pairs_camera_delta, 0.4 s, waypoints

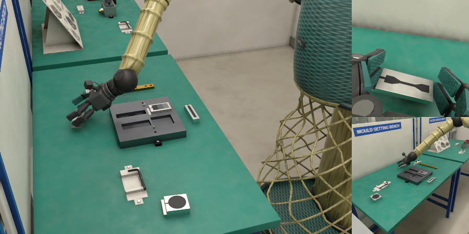R -365 -17 1480, -83 48 30, -2 -55 83, 91. Camera 852, 0 -83 -56

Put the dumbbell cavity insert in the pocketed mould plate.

position x=-1 y=-4 z=-3 rotation rx=+0.1 ry=+0.0 rz=+0.1 grip=-10
